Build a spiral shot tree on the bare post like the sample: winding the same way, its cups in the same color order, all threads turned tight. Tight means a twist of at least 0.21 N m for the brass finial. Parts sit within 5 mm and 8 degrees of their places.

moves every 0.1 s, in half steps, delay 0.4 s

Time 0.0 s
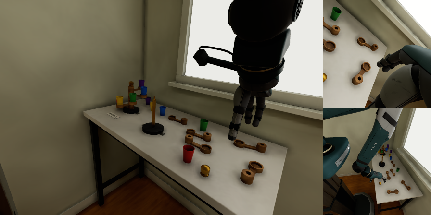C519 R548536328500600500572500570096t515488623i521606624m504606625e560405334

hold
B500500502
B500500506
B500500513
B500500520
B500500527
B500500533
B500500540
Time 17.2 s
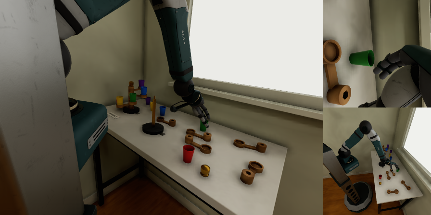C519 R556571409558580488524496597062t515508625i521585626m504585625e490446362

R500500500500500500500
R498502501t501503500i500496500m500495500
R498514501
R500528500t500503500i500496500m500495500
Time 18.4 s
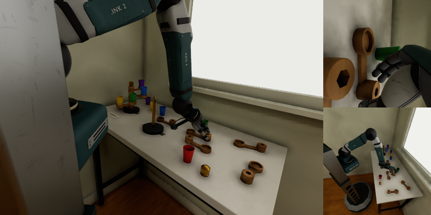C519 R557585408563577487520500598047t515514625i521577626m504575625e498459367

Rt500505500i500493500m500495500
Rt500506500i500493500m500495500
Rt500503499i500498499m500499499
Rt501510498i500494498m500498499
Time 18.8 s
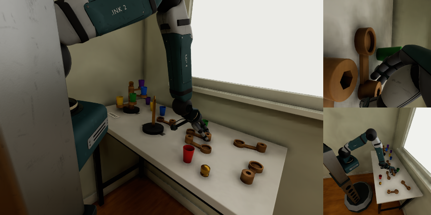C519 R556586408563577488520500598035t515519625i521569626m504569625e498460368

Rt501518496i500490497m500496498
Rt501522495i499487496m500493498
hold
R500496500t502521494i499485495m500492497
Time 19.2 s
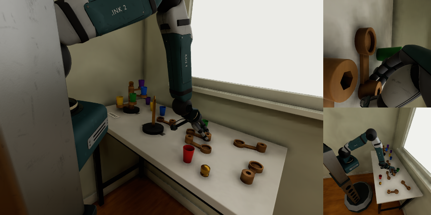C519 R556586408563577488520500598030t515521625i521565626m504567625e498460368

R493474501
R482450504500498500500
R469426509500494500500
R460412511500492500500
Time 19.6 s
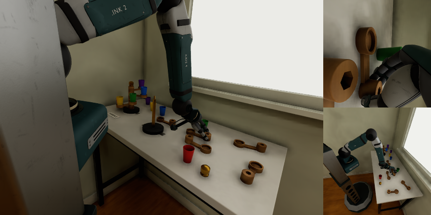C519 R556586408563577488520500598028t515523625i521565626m504566625e498460368

R456406512500492500500
R453408512498492501500
R453408512498492501500
R452408513500492500500
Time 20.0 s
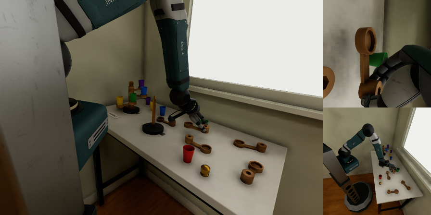C519 R552574409564576490517499599028t515523624i521565626m504566625e493452365

R446412515500490500500
R438418519500488500500
R429432520500486500500
R425448521500484500500
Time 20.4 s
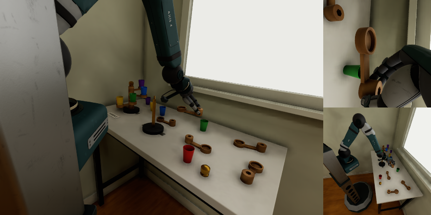C519 R542554412564577493511500599028t515523624i521565626m504566625e479436358

R431468519498486501500
R437484520500486503500
R425494524501484502500
R409500527500478500500
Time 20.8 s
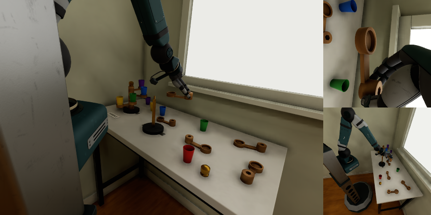C519 R528538415565576500501500600028t515523624i521565626m504566625e464426348

R399506527500476500500
R402514527500476500500
R419520523501480502500
R438522519501486502500
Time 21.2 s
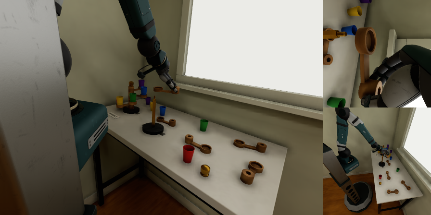C519 R513535420564577507490500599028t515523624i521565626m504566625e456423343

R466514512501492502500
R487506506
hold
hold
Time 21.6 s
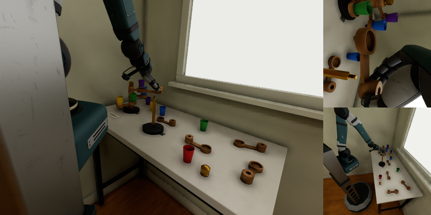C519 R495538424562576517474500597028t515523624i521565626m504566625e451422343

R497504500500502503500
R496508498499504506500
R498514497
R499520498
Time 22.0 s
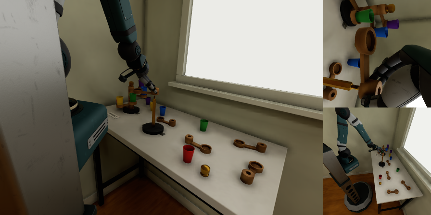C519 R492539425562577518472499596028t515523624i521565626m504566625e451422345

R500526500
R500528500
R500530500
R500534500
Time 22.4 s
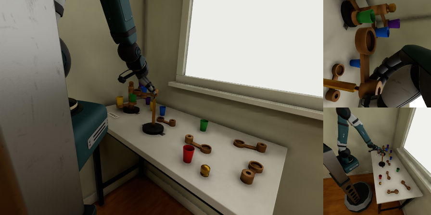C519 R491541425560578517474499596028t515523624i521565626m504566625e452423346

R500550500
R498566501
R498572501
R497574500
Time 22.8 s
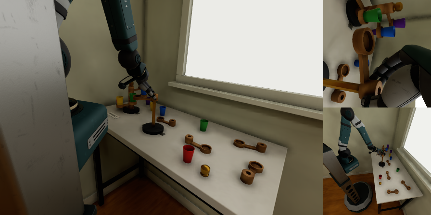C519 R492547425560578517474499596028t515523624i521565626m504566625e454425352

R497574500
R498574501
R498574501
R497570500
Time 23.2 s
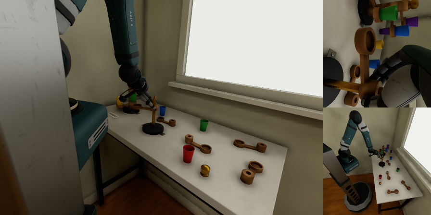C519 R492561425560578517474499597028t515523624i521565626m504566625e460432364

R497550500
R498526501
R497508500
hold
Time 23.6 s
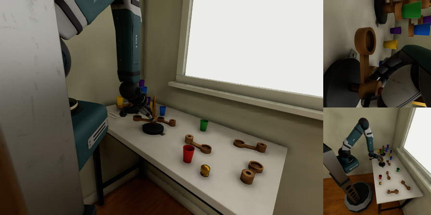C519 R492577425560578517474499597028t515523624i521565626m504566625e466444378

hold
Rt501516497i500489497m501495499
Rt500506499i500496499m500498499
R498498501t500499500i500501500m500501500
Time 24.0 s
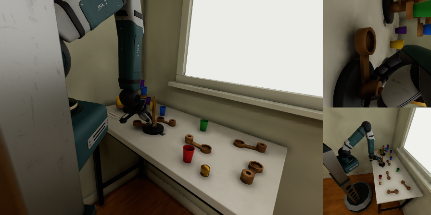C519 R492582425560578517474499596028t515522624i521565625m504566625e468451383

R500494500t500497500i500503500m500503500
R500474500t501496500i500505500m500505500
R500454500t501484499i500521499m500517500
R499442498t501486500i500519500m500517500
R500438500t500492500i500513500m500512500
